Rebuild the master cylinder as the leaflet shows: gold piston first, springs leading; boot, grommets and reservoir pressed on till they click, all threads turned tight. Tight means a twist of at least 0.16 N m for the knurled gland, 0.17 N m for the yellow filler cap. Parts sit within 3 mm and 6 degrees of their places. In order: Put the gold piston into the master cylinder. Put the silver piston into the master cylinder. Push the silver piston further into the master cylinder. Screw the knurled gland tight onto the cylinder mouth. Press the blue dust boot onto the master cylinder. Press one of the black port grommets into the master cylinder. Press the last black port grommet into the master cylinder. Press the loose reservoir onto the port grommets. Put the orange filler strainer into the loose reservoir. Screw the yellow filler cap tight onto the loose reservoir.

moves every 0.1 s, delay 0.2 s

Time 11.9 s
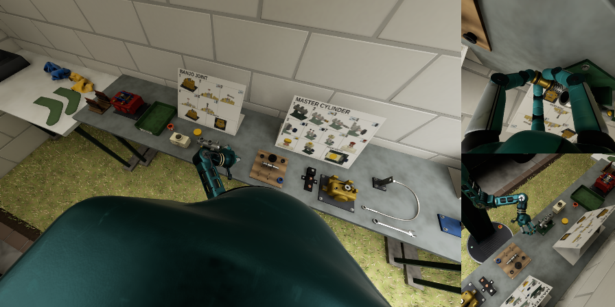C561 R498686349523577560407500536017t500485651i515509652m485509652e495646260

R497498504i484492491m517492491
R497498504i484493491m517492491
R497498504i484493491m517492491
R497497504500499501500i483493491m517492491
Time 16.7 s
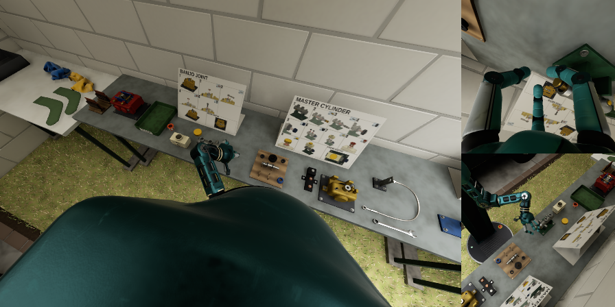C561 R499681351519580557406498534033t500476652i521512652m479512653e495645263

R559494480489501504500
R560499480491502501500
R559504479493502500500
R556509479494501500500
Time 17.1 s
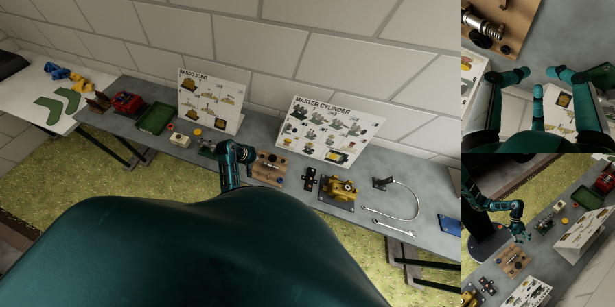C561 R521678343513588546406496535033t500476652i521512652m479512653e500646261

R553512480495501500500
R544512484495501500500
R531510489
R518506494498500499500
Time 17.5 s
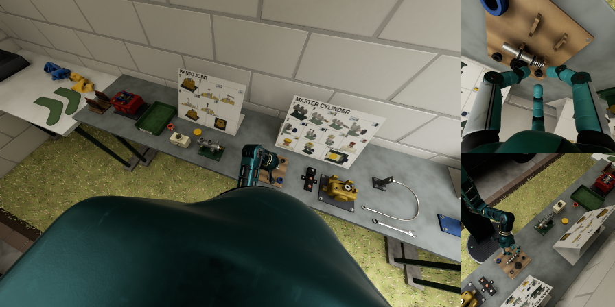C561 R544682335513592538407498536033t500476652i521512652m479512653e505647258

R508503497
hold
hold
hold
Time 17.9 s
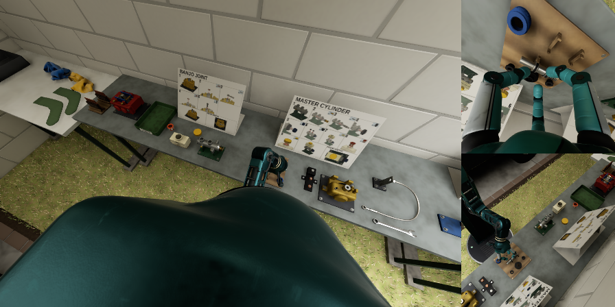C561 R551685332513593535407500536033t500476652i521512652m479512653e507647257

Rt500493500
Rt500492501
Rt500491501
Rt500491501
Rt500491500
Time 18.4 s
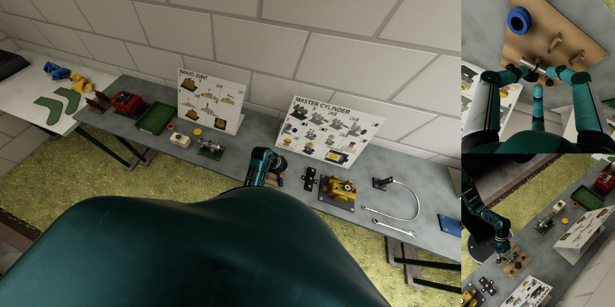C561 R551685332513593535407500536036t500470653i521512652m479512653e507647257

Rt500492500
Rt500492499
Rt500491499
Rt500491499
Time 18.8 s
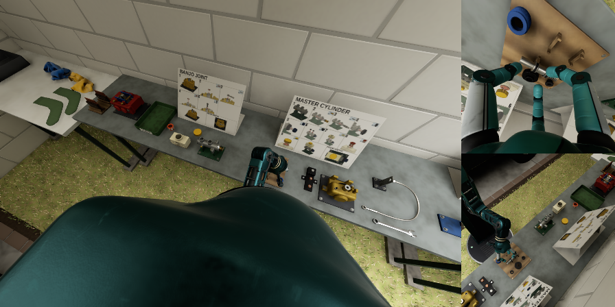C561 R551685332513593535407500536044t500458653i521512652m479512653e507647257

hold
hold
hold
R502506502
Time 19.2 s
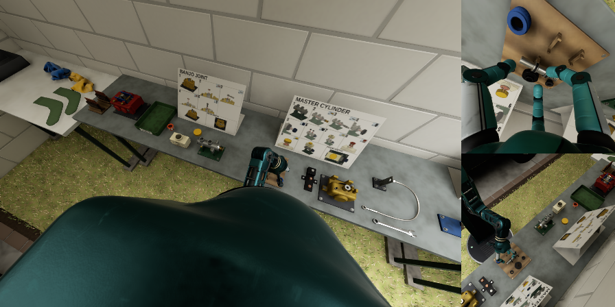C561 R551685332513593535407500536051t500448652i521512652m479512653e507647257

R504512504
R505514505
R504514505
R502513505
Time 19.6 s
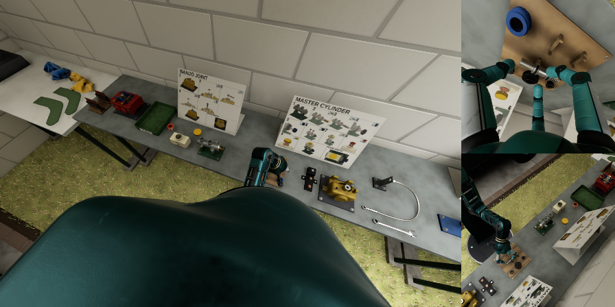C561 R552688333513593535407500536051t500448652i521512652m479512653e507647258

R501512504
R501507503
R500502501
hold
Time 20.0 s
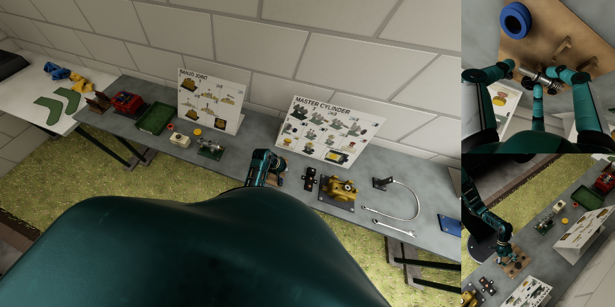C561 R553693335513593535407500536051t500448652i521512652m479512653e507646259

hold
Rt500505500i496498500m505497500
hold
Rt500505500i496498500m505497500
Rt500505500i496497500m505497499
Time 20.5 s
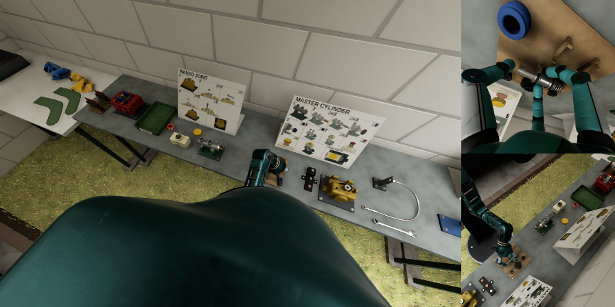C561 R553693335513593535407500536046t500451652i520511652m481511653e508646259

Rt500505500i496498500m505497499
Rt500501500i499500500m502499499
Rt500505499i493496496m508496496
Rt500510498i487493493m514492493
Rt500514497i483491490m518490490
hold
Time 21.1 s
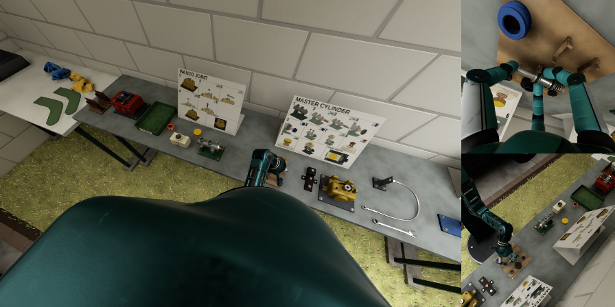C561 R553693335513593535407500536037t500455652i516509652m485509653e507646259

R500495500i485491491
R500486500
R495479502
R486478504502500499500
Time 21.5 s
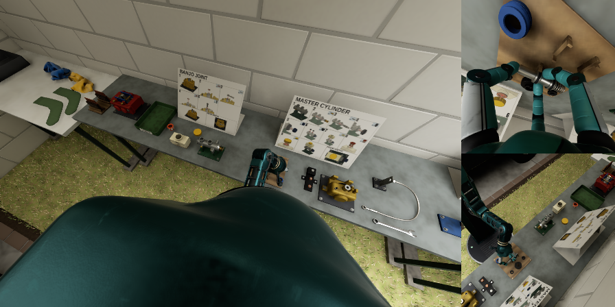C561 R553692335513593535407500536036t500456652i515509652m485508652e507646259

R473480508503500499500
R460483511504500499500
R452487513506500499500
R447491514506500499500
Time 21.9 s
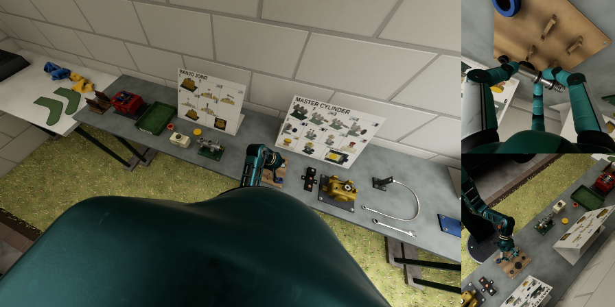C561 R545683338515591538407500536036t500456652i515509652m485508652e506646260

R446496515507499499500
R445501516508499498500
R449506514509500497500
R454508512510500496500
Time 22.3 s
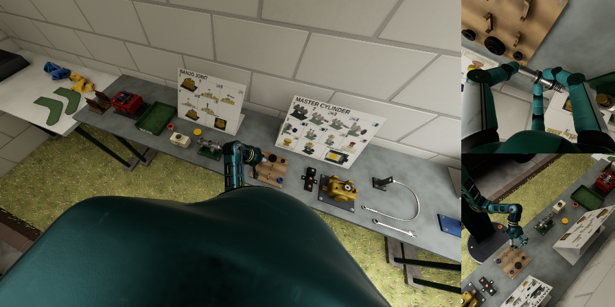C561 R522680344517587547407499536035t500456652i515509652m486508652e502646260

R463508509509500496500
R474506507507500497500
R485504504504500499500
R494502502
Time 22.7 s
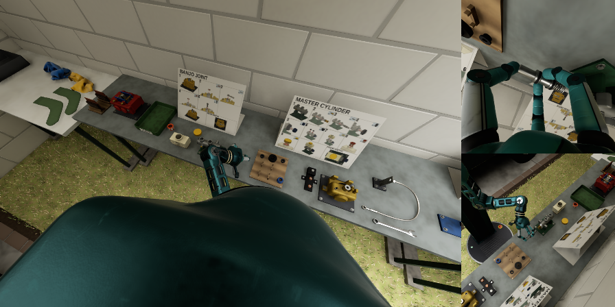C561 R503683349523578559407500536035t500457652i515509652m486508652e496646260

hold
hold
hold
R499500500
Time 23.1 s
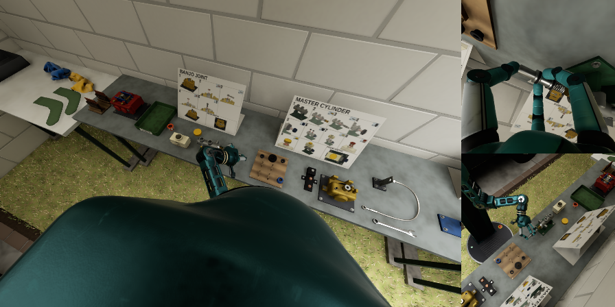C561 R502683350523577560407500536035t500457652i515509652m486508652e495646261

R497499501
R495499502
R494499502501500500500
R494499502
R495499501
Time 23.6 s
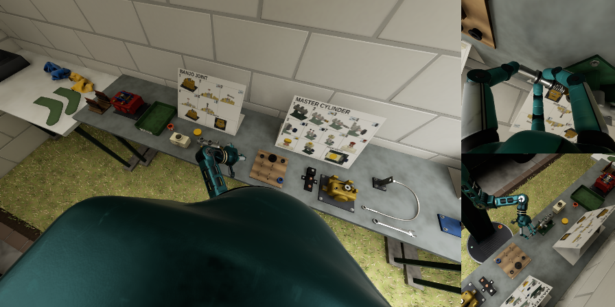C561 R500683350523577560407500536035t500457652i515509652m486508652e495646261

R495500502
R494500502
R494499502
R495499502i485492492m517491490
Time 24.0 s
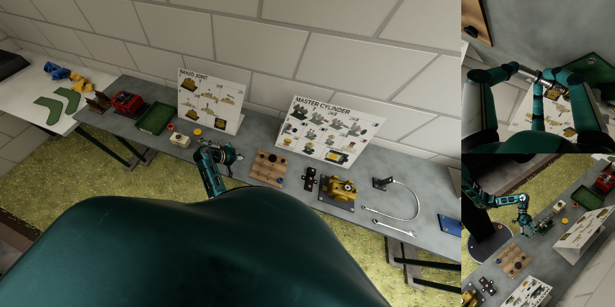C561 R498683351523576560407500536035t500457652i515509652m486508652e494645263

R495500502
R495500502
R495500502i485492492m517492491
R494500502
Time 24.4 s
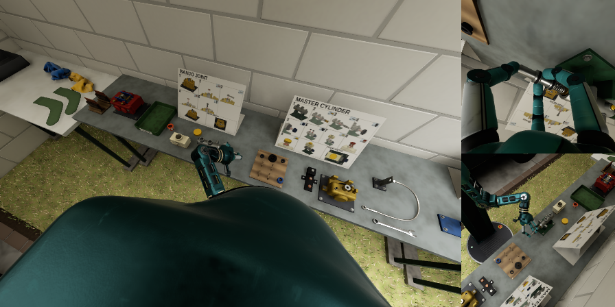C561 R496683352523576560407500536035t500457652i515509652m486508652e493645264

R494500502
R494500502i484492492m517492491
R495500502i484492492m517492491
R495499502i484492492m517492491
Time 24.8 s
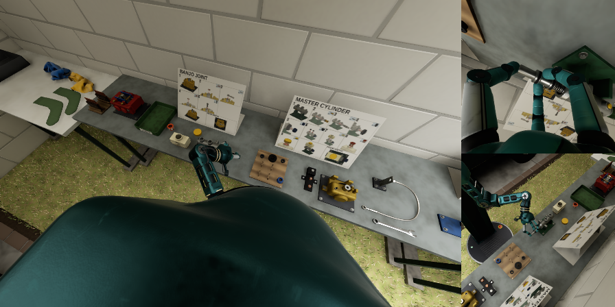C561 R493683353523576560407500536035t500457652i515509652m486508652e491644265

R495499502i484492492m517492491
R494500502i484492492m516492491
R494500502i484492492m516492491
R495500502i484492492m516492491
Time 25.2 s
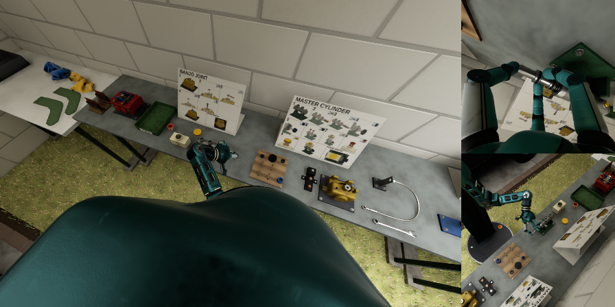C561 R491683354523576560407500536035t500457652i516509652m486508652e490644267

R495500502i484492492m516492491
R495500501i484492491m517492491
R495499502i484492491m517493491
R494500502i484492491m517493491
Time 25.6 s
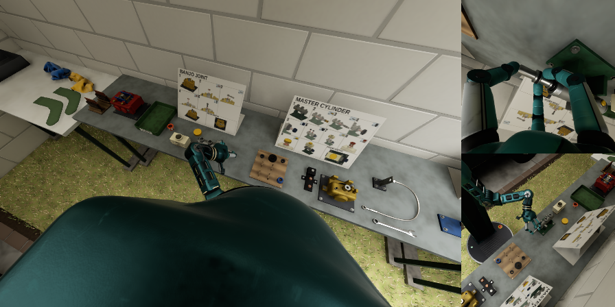C561 R489683355523576560407500536035t500457652i516509652m486508652e489643268

R494500502i484492491m517493491
R495500502i484493491m517493491
Ri484493492m517493491
Ri484493492m517493491
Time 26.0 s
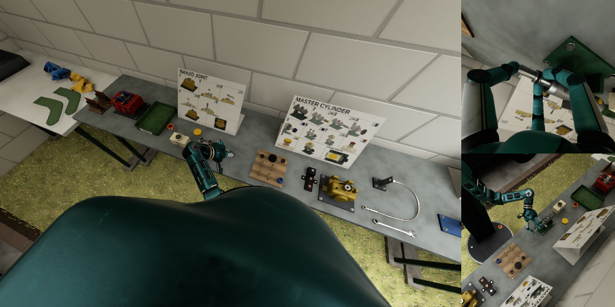C561 R486683356523576560407500536035t500457652i516509652m486508652e488643269

Ri484493492m517493491
Ri484493492m517493491
Rt500507501i503502499m496502499
Rt500504502
Ri504502499
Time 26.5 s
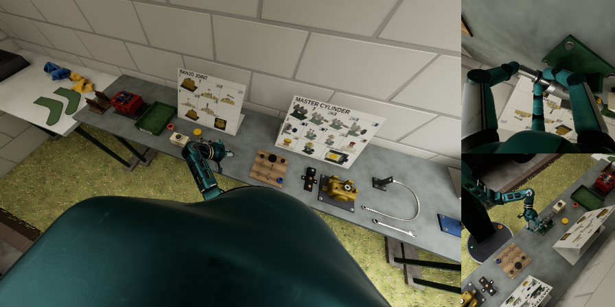C561 R486683356523576560407500536035t500457652i516509652m486508652e488643270

Rt500502501i504502499m496502499
Rt500503501
Ri504502499m496502499
Ri505503501m495503501
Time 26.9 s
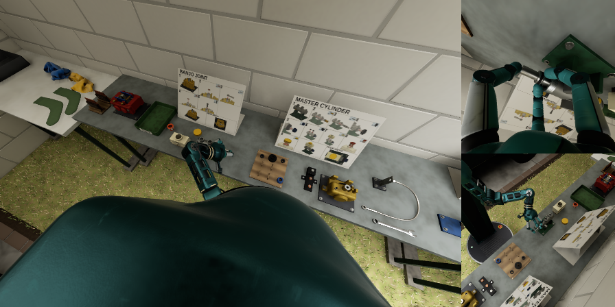C561 R486683356523576560407500536039t500460654i519511651m482510651e488643270

Rt500502501i507504502m493504502
Rt500503501i508505503m492505503
Ri508505502m492505502
Ri508505502m493504501
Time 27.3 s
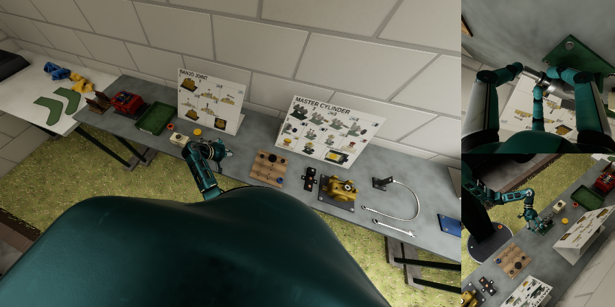C561 R486683356523576560407500536046t500462656i524514651m475514652e488643270

Rt500502501i505503501m495503500
Rt500502501i501501500m496502500
R500501499t500502501i498499499
R498504499t500502500
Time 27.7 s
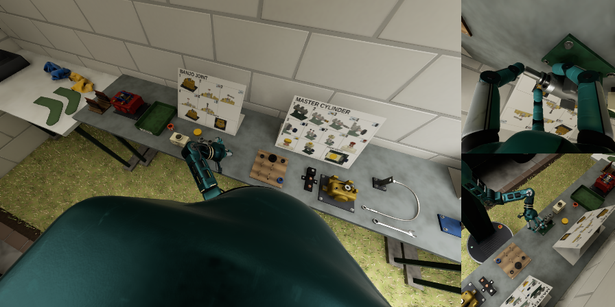C561 R486683356523576560407499536057t500465657i532519653m467519653e488643270

R497505500t500502500
R496502501t500502501
R495499502500500501500t500503501
R496496501
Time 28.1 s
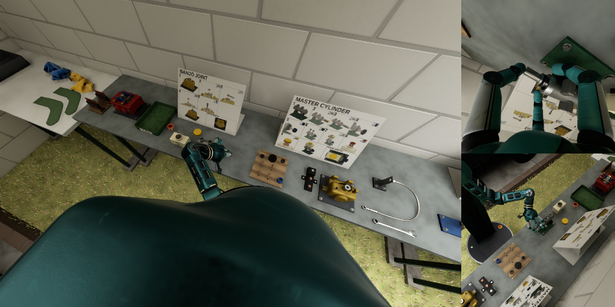C561 R485684356523576560407500536056t500466657i530518652m466520653e487642270

R498495501t500505500
R498497501500500500500
R499499501
hold
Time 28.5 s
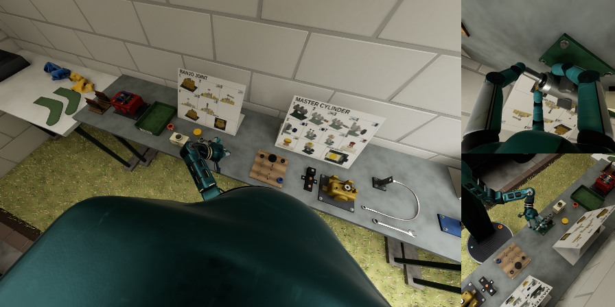C561 R484683356522577560407499536055t500467659i530518652m466520653e487642271

Rt500502501
Rt500503501
Rt500509497
Rt500506498
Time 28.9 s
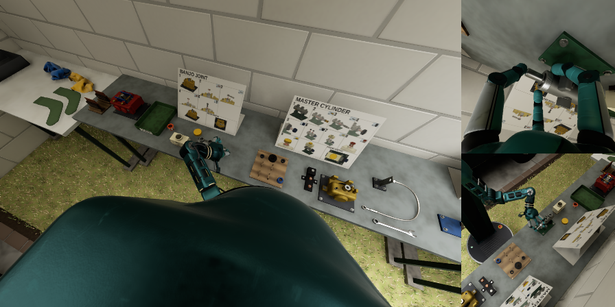C561 R484683356523577560407499536054t500469659i530518652m466520653e487642271

Rt500503498
Rt500502498
Rt500501498
Rt500503497
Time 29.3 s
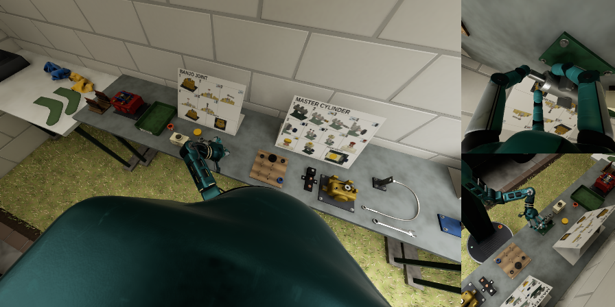C561 R484683356523577560407499536050t500474658i530518652m466520653e487642270

Rt500506497
Rt500510496
Rt500514494
Rt500515494
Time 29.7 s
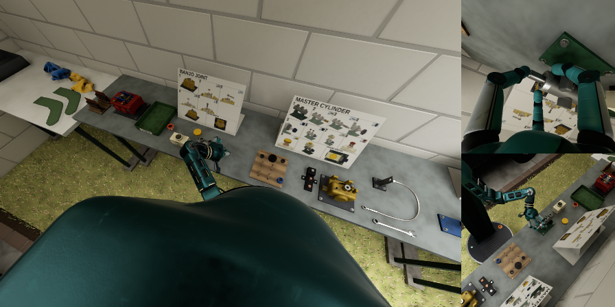C561 R484683356523577560407499537049t500476655i530518652m466520653e487642270

Rt500515493
Rt500515493
hold
R499498499t500485499i498499500m506497499
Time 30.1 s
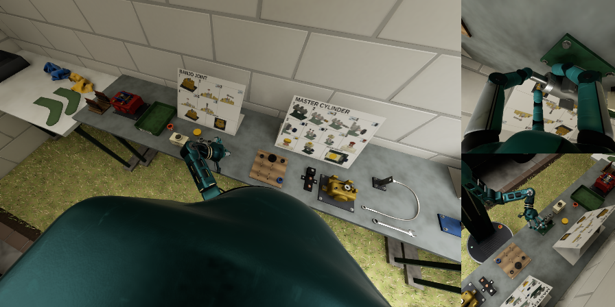C561 R484683356523577560407499537046t500480653i530518652m466520653e486642270

R507496496t500477499i502501500m502499499
R517492492t500475499
R525485490499500500500t500491500
R533482492497500502500t500502501
